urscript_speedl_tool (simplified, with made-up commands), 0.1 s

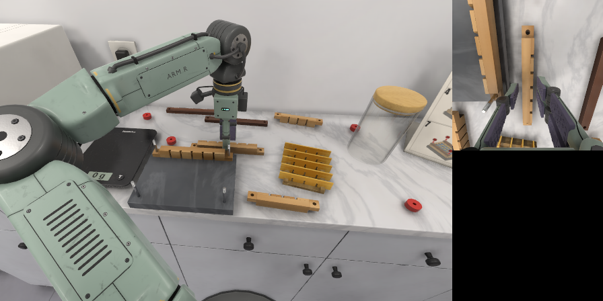R 3 370 446, 0 100 0, 10 0 99, 33. Base. Head 9 43. Camera 413, 0 68 73, 100 0 0

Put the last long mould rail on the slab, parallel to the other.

speedl(in_tool([0.001, 0.000, 0.048, 0.00, 0.00, 0.00]), a=5)
rq_move(186)
set_base([0.000, 0.000, 0.00])
set_head([0.00, 0.00])
